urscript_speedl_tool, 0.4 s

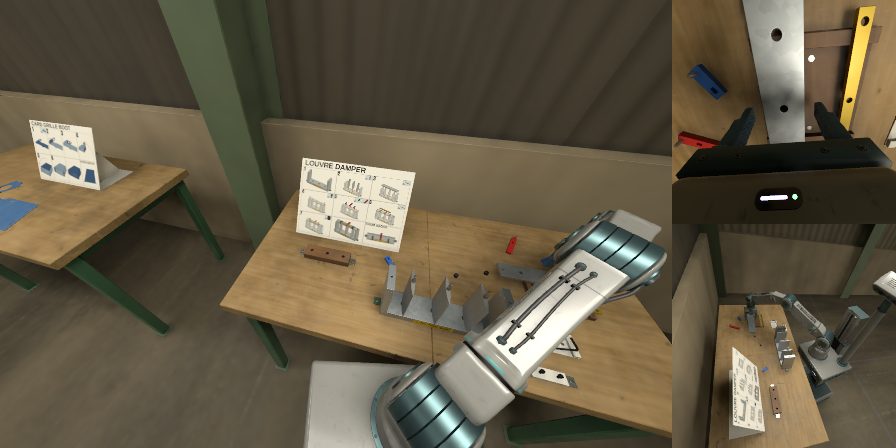R 721 636 417, 0 100 0, -25 0 -97, 80. Base. Camera 679, 0 69 72, 100 0 0

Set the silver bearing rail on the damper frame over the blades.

speedl(in_tool([0.000, -0.001, 0.029, 0.00, 0.00, 0.00]), a=5)
rq_move(70)
set_base([0.000, 0.000, 0.000])
